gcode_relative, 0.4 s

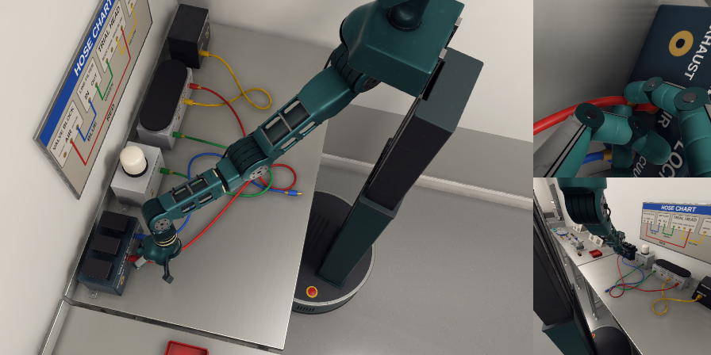R 381 532 49, 40 36 -84, 88 11 46, 18, tips 0 29 104, 10 6 148, -10 6 148. Base. Camera -39 755 1440, 16 -40 -90, -88 -47 5

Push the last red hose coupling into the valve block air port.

G91 G1 X-14.1 Y-3.9 Z-0.4 A0.0 B0.0 C0.0 S3.7
M100 (thumb) 0.0 0.1 1.2
M100 (base) 0.4 0.0 -0.1
